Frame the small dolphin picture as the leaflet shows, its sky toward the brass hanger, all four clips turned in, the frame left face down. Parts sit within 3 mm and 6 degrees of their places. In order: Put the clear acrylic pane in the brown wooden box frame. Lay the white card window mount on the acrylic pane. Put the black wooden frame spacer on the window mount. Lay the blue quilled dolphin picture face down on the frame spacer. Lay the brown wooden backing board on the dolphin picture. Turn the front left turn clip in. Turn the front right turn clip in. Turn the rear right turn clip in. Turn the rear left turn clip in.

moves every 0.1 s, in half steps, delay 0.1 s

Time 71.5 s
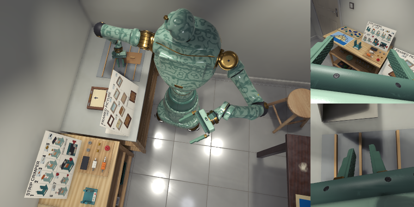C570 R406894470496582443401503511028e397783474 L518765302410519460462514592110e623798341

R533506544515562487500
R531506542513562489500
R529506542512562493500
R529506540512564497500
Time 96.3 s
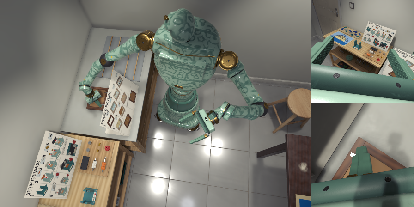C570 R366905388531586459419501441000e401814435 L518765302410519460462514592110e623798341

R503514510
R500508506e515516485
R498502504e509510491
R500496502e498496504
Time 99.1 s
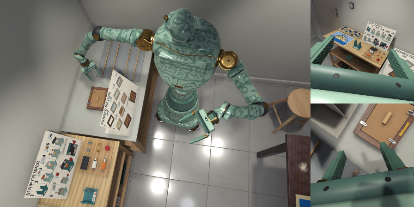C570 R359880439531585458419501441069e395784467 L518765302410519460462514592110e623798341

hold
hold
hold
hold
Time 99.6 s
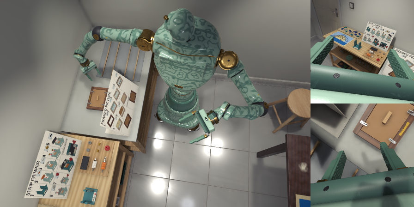C570 R359881439531585458419501441069e395784467 L518765302410519460462514592110e623798341

done
